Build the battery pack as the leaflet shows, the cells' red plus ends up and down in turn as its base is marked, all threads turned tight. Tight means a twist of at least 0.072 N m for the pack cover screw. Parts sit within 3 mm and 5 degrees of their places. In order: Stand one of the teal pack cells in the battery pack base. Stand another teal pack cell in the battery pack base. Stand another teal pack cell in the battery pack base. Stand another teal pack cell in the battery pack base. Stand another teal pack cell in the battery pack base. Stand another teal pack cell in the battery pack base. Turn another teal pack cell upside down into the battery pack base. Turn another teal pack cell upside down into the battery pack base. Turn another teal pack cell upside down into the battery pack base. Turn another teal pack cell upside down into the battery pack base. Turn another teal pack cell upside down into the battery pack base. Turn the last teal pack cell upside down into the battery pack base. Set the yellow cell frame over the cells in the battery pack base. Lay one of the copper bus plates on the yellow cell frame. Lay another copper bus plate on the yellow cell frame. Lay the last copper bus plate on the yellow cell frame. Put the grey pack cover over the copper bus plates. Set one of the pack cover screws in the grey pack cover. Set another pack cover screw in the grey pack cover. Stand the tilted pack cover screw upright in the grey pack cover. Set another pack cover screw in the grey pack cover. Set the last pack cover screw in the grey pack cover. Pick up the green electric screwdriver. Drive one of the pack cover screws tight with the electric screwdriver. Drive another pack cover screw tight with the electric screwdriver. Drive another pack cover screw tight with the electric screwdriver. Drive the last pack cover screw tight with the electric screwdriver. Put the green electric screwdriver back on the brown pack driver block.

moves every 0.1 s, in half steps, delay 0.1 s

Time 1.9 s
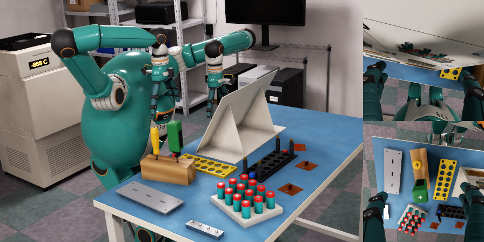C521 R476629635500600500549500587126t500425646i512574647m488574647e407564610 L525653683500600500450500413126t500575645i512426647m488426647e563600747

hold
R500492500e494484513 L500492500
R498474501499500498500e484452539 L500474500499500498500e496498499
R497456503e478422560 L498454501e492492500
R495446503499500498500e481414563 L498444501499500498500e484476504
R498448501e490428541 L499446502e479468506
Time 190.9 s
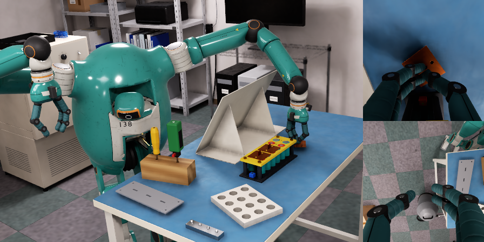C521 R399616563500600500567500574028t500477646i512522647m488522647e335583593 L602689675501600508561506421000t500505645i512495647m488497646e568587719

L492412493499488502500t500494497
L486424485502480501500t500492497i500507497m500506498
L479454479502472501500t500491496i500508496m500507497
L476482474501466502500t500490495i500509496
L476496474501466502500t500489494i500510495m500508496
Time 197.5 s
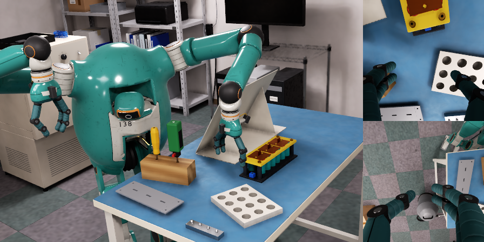C521 R399616563500600500567500574028t500477646i512522647m488522647e335583593 L528670606498599510551509415098t500558646i512443647m488443647e558583664

L432502468498536501500
L432502470497536503500
L432502470497538503500e465502456
L431502473496538501500
L430502477496538501500
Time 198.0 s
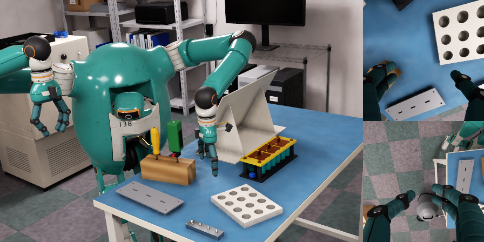C521 R399616563500600500567500574028t500477646i512522647m488522647e335583593 L509671597500600508518508402098t500558646i512443647m488443647e549585652

L432502484498536501500
L429502492498536501500
L426500497498538501500
L425500499498538501500
L427502501497538503500
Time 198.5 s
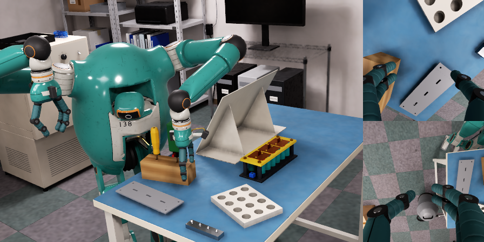C521 R399616563500600500567500574028t500477646i512522647m488522647e335583593 L489671594501600505482505402098t500558646i512443647m488443647e539586642

L426502503497536503500
L426502503498538501500
L425504501496538501500
L427508501496536501500e452502473
L430522503498534501500
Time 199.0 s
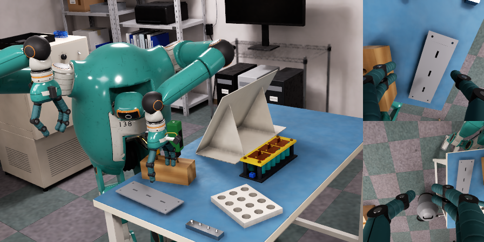C521 R399616563500600500567500574028t500477646i512522647m488522647e335583593 L469672595501600501448502414098t500558646i512443647m488443647e528588634

L439546501498530501500
L458558500498522501500
L481556501499512502500
L494540500
L500520500
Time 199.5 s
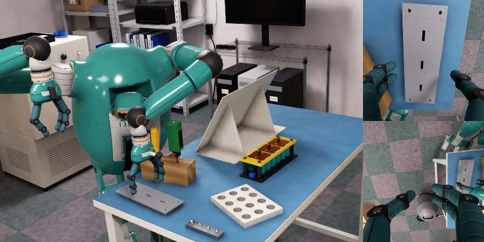C521 R399616563500600500567500574028t500477646i512522647m488522647e335583593 L457684595500600500432500427098t500558646i512443647m488443647e517595628

L500504500
hold
hold
L501514504
L502528507501500498500
L502536507
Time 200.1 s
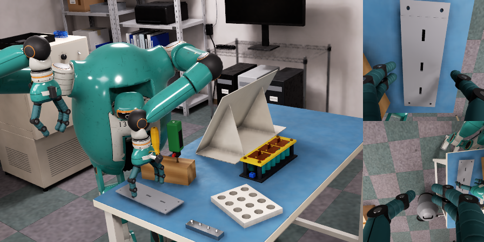C521 R399616563500600500567500574028t500477646i512522647m488522647e335583593 L458688596500600500432500427098t500558646i512443647m488443647e517598628

L503534505502500499500
L501530502
L499524502
L499514502
L500504500
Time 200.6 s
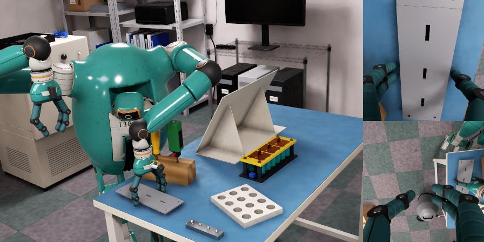C521 R399616563500600500567500574028t500477646i512522647m488522647e335583593 L458696597501600502432502427098t500558646i512443647m488443647e516603627

hold
Lt500495500i500503500m500504500
Lt500494500i500504500m500505500
Li500504500m500505500
Li500504500m500505500
Lt500503500i500504500m500505500
